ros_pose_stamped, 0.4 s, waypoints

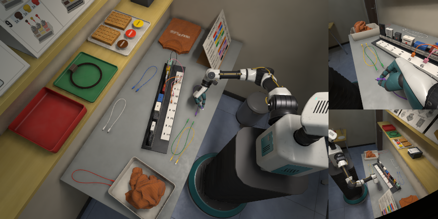R 324 -352 92, -34 55 -76, 89 46 -7, 0, tips 15 38 125, 16 55 126, 7 45 63, -10 43 56, -22 42 51. Base. Camera 486 351 1352, 6 -45 -89, -99 -17 2
pose: {position: {x: 0.3239, y: -0.3520, z: 0.0916}, orientation: {x: -0.498, y: -0.796, z: -0.151, w: 0.311}}
gripper: {position: 0.0000}
thumb: {thumb_x: 0.0148, thumb_y: 0.0376, thumb_z: 0.1251}
index: {index_x: 0.0161, index_y: 0.0545, index_z: 0.1263}
middle: {middle_x: 0.0066, middle_y: 0.0450, middle_z: 0.0627}
ring: {ring_x: -0.0100, ring_y: 0.0429, ring_z: 0.0558}
little: {little_x: -0.0218, little_y: 0.0420, little_z: 0.0510}
base: {forward: 0.0000, left: 0.0000, turn_left: 0.000}

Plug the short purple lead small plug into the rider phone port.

pose: {position: {x: 0.3469, y: -0.3669, z: 0.2025}, orientation: {x: -0.392, y: -0.881, z: -0.005, w: 0.264}}
gripper: {position: 0.0003}
thumb: {thumb_x: 0.0158, thumb_y: 0.0526, thumb_z: 0.1200}
index: {index_x: 0.0181, index_y: 0.0405, index_z: 0.1214}
middle: {middle_x: 0.0066, middle_y: 0.0451, middle_z: 0.0621}
ring: {ring_x: -0.0101, ring_y: 0.0435, ring_z: 0.0556}
little: {little_x: -0.0212, little_y: 0.0411, little_z: 0.0515}
base: {forward: -0.0002, left: -0.0002, turn_left: -0.001}
